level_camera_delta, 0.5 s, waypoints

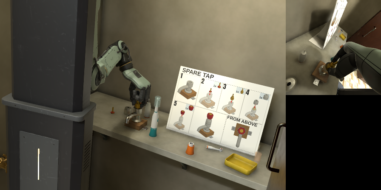R 52 642 1558, 0 100 0, 89 0 -47, 9, tips 20 35 149, 21 74 151, 8 52 88, -13 49 78. Camera 758, 4 36 93, 99 -11 0

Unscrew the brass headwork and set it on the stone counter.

R501499500500451501491t504537484i507463482m500500492r500501494
